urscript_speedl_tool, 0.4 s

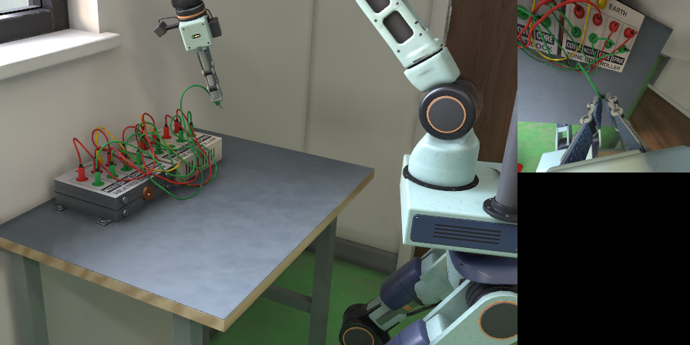R -86 433 1440, 27 96 12, -7 -10 99, 10. Base. Camera 640, 1 40 92, 100 -3 0

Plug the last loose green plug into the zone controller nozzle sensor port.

speedl(in_tool([0.158, 0.002, -0.039, 0.10, 0.63, 0.23]), a=5)
rq_move(245)
set_base([0.000, 0.000, 0.000])
